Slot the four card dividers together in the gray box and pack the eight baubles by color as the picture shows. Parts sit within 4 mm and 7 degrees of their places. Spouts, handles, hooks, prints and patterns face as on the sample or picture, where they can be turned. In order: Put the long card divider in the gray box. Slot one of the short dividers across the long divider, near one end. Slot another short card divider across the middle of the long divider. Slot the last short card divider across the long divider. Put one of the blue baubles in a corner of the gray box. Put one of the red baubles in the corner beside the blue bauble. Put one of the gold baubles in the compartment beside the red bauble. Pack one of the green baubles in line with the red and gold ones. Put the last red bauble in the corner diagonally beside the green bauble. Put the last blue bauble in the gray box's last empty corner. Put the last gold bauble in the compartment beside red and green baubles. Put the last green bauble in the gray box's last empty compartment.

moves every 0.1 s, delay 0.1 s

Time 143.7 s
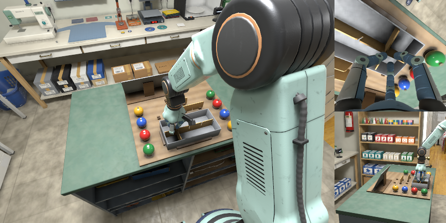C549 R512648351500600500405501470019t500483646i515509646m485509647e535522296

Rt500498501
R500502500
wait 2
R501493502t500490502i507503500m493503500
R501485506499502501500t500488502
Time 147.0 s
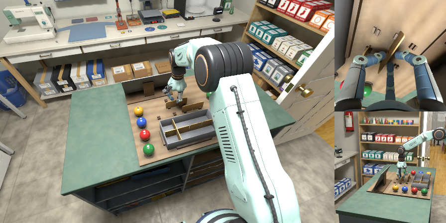C549 R517653401500600500470500595021t500482647i517510646m485509647e535552325

R500504500t500505500i496498500m505497500
Rt500505500i496498500m505497500
R500500500t500505500i496497500m505497500
Rt500505500i496497500m505497500
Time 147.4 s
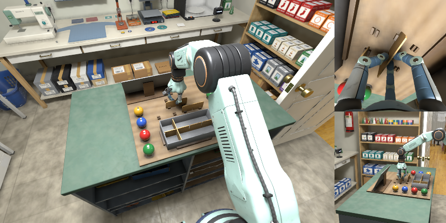C549 R517654401500600500470500595008t500489647i512507647m490506647e535552325

Rt500500499i496497500m501499499
Ri495497500
Rt500500499i495497499
R500499500t500502499i498499499m502498499
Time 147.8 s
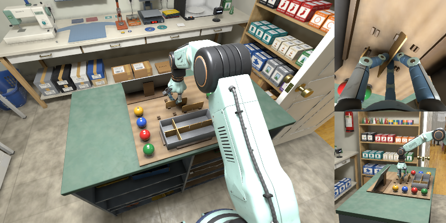C549 R517654401500600500470500595005t500488647i508505647m491505647e535552325

R500495500t500506498i496497497m507496497
R500488500t500509496i493495494m510494494
R500477500t500510495i490493493m511493493
R500468499i491493494m509493494
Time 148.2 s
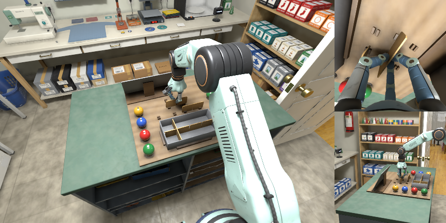C549 R518651401500600500470500595001t500490646i507504646m494505646e535549324

R502461495500498500500
R504461489500494500500
R506475481500482500500
R508490474500470500500
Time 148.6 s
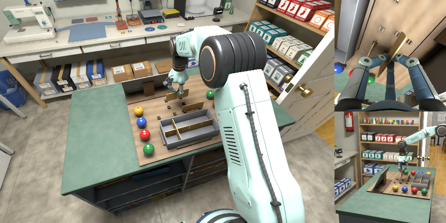C549 R519635398500600501463499593001t500490646i507504646m494504646e537539317

R510497469500464500500
R511499465500462500500
R511500463501462500500
R511500463501462500500
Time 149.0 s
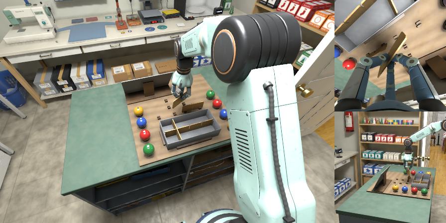C549 R523634381499600502416498554001t500490646i507504646m494504646e540528306

R512499463501462499500
R512500465501463499500i492493495m508492495
R510500469500463499500
R508501473500463499500
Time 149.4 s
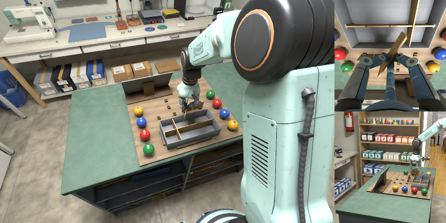C549 R528634368499600504400498508001t500490646i507504646m494504646e543520295

R507502477501471499500
R506504479500481499500
R505506484500490500500
R503508491
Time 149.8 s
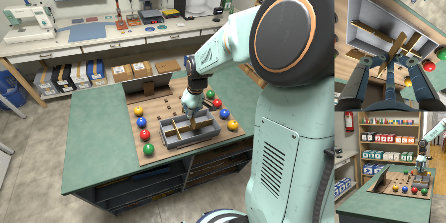C549 R531635358499600504404500470001t500490646i507504646m494504646e545517289

Ri493492495m508492494
R500502499
hold
hold
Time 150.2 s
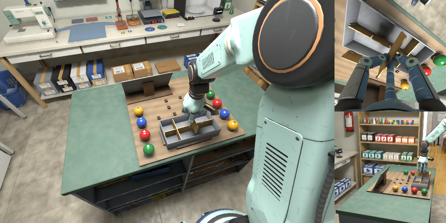C549 R531637356498600505405500469001t500489646i507504646m494504646e545517289

hold
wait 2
R499503501502501499500
R498506501503502499500
R498509500
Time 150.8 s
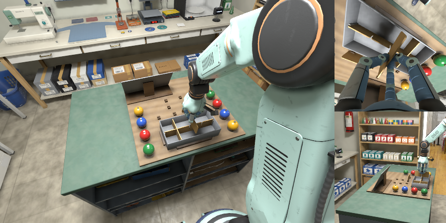C549 R531638357499600506404501470001t500489646i507504646m494504646e544517289

R500510499501501500500
R501509499
R501506498i493493495m507491494
R500505499
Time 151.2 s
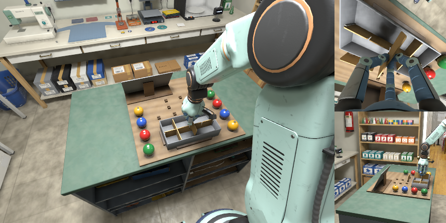C549 R531641356499600508404501472001t500489646i507504646m494504646e544518291

R500506500
R500508502497500498500
R499509503493500497500
R499510503t500509496i490495494m510494494
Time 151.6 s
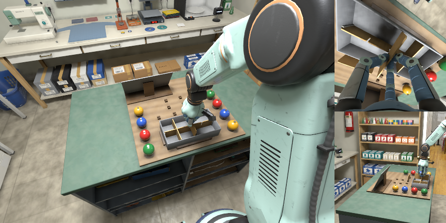C549 R531644357501600505404502472001t500489646i507503646m494503646e543520295

R500509501
R500507500
R500505500
hold
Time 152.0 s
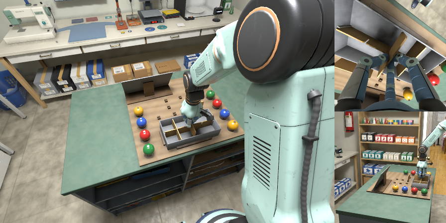C549 R531647357502600502404502472001t500490646i506504646m494504646e542521297

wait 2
Rt500504498i495497497m505496497
Rt500500499i500499500m501500500
Rt500498500i502501500m498501500
Rt500496500i504502500m496502500
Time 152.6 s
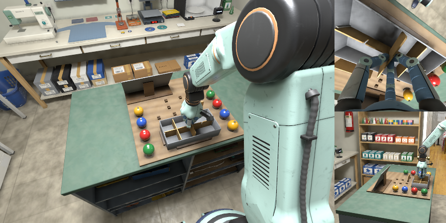C549 R531647357502600502404502472004t500488646i508505646m494505646e542522297

Rt500493500i507504500m492504500
Ri507504500m492504500
Rt500498500
hold
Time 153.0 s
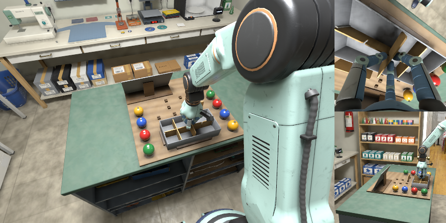C549 R531648357502600502404502472017t500482646i514508646m487508646e542522297

R500496500
R500488500
R499483500
R497483499499499501500
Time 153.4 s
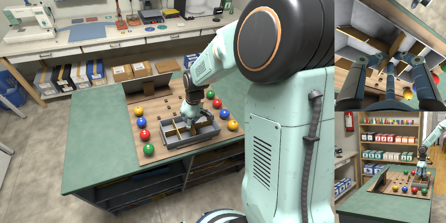C549 R531644357502600502404502472020t500483646i515509646m485509646e543520295

R494488498
R492496498499498501500
R493504498
R496511499499500501500
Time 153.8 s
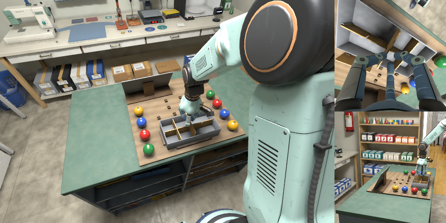C549 R528640356500600501405501469020t500483646i515509646m485509646e542519294

R499514500
R500515500
R500514500t500499501
R500511500
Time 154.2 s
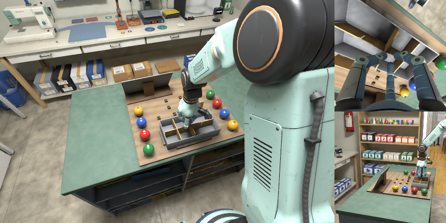C549 R527646356500600500405500470019t500483646i515509646m485509646e541521297

R500508500
R500506500t500499501
hold
Rt500498501
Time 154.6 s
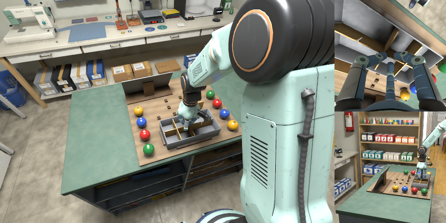C549 R527648356500600500405500470019t500483646i515509646m485509646e541522298

hold
hold
hold
Rt500497501
hold
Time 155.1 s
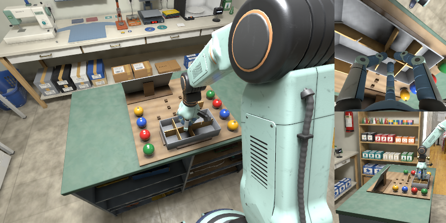C549 R527648356500600500405500470019t500483646i515509646m485509646e541522298

hold
Rt500497501
R500501501t500490501i506503500m494503500
R501494503t500488501
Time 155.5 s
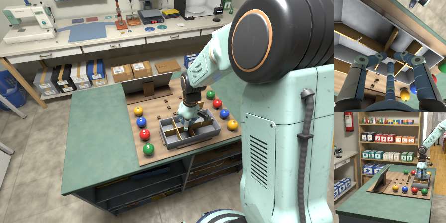C549 R527648356500600500405500470022t500481646i516510646m484510646e541522298

R502486506500501500500t500489501
R504486512500512500500t500495500
R506491517500524500500t500502500
R508496524500532500500t500504499
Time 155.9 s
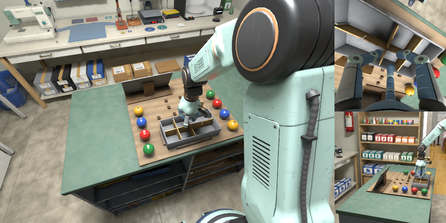C549 R529643361500600500401500487036t500471647i521512646m479512646e542522298

R509499529500536500500
R510500531500538499500
R510500532500539499500t500501500
R510500532501539500500
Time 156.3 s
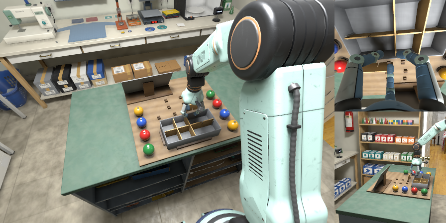C549 R533643374500600499409500542034t500475646i521512646m479512646e543527306

R510501532501540500500
R510501529500539500500
R508501526500537499500
R507502523501532499500
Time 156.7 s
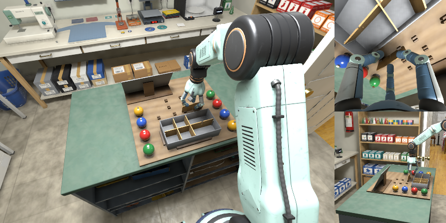C549 R537643387500600499448501586033t500475646i521512646m479512646e545534314

R506504519501524500500
R505507514501514500500
R503509508
R501505504
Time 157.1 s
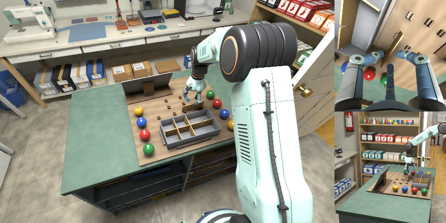C549 R539646393500600500470500595033t500475646i521512646m479512646e546539318

hold
R500500500
hold
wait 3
R500506500t500505500i497498500m503498500
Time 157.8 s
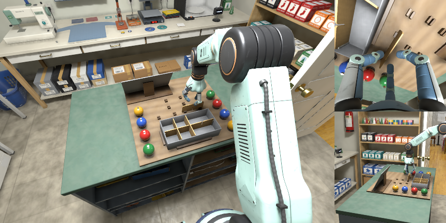C549 R540646393500600500469500595033t500475646i521512646m479512646e546540318

R500513500
R500516500t500505500i497498500m503498500
R500516500500501500500t500505500i496498500m503498500
R500513500t500505500m503498500
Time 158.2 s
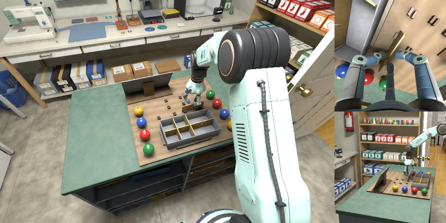C549 R540651393500600500469500595025t500481646i518510646m482511646e546542321

R499508500t500505500i496498500m503498500
R500504500t500505500i496498500m504498500
Rt500505500i496498500m504498500
R500500500t500505500i496498500m504498500
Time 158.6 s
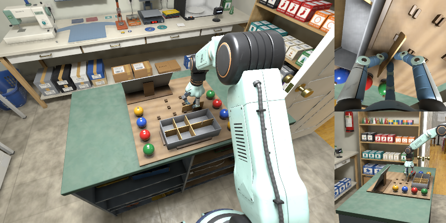C549 R540655394500600500470500595013t500488647i513508646m486508646e545543321

Rt500505500i496498500m504498500
Rt500505500i496497500m504498500
Rt500499500i500499500m504497500
Rt500499499m505497499
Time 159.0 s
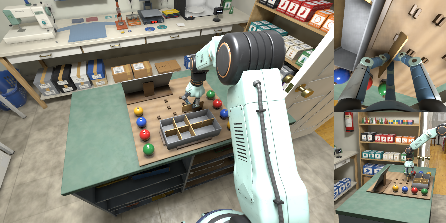C549 R539654394500600500470500595007t500491648i511507647m489507647e545543321

R500500500i501500499m505496499
R500495500t500503499i498499499m501498499
R500488500t500507497i494496497m504497497
R500478500t500510496i490494495m508494495
